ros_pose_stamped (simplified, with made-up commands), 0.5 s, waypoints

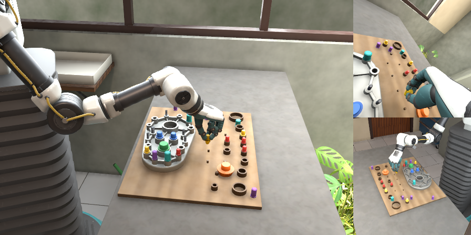R 577 -270 90, 5 1 -100, 98 21 5, 3, tips 16 37 124, 24 55 125, 6 56 126, -10 40 61, -21 40 55. Base. Camera 205 -1111 687, 26 82 -50, 95 -30 0
pose: {position: {x: 0.5770, y: -0.2695, z: 0.0904}, orientation: {x: 0.626, y: 0.779, z: 0.020, w: 0.019}}
gripper: {position: 0.0033}
thumb: {thumb_x: 0.0157, thumb_y: 0.0368, thumb_z: 0.1244}
index: {index_x: 0.0239, index_y: 0.0546, index_z: 0.1252}
middle: {middle_x: 0.0063, middle_y: 0.0557, middle_z: 0.1260}
ring: {ring_x: -0.0097, ring_y: 0.0402, ring_z: 0.0605}
little: {little_x: -0.0208, little_y: 0.0402, little_z: 0.0545}
base: {forward: 0.0000, left: 0.0000, turn_left: 0.000}

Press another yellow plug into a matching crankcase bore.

pose: {position: {x: 0.4937, y: -0.2580, z: 0.0939}, orientation: {x: 0.626, y: 0.780, z: 0.020, w: 0.015}}
gripper: {position: 0.0000}
thumb: {thumb_x: 0.0159, thumb_y: 0.0547, thumb_z: 0.1175}
index: {index_x: 0.0216, index_y: 0.0472, index_z: 0.1229}
middle: {middle_x: 0.0056, middle_y: 0.0461, middle_z: 0.1214}
ring: {ring_x: -0.0096, ring_y: 0.0412, ring_z: 0.0566}
little: {little_x: -0.0208, little_y: 0.0403, little_z: 0.0519}
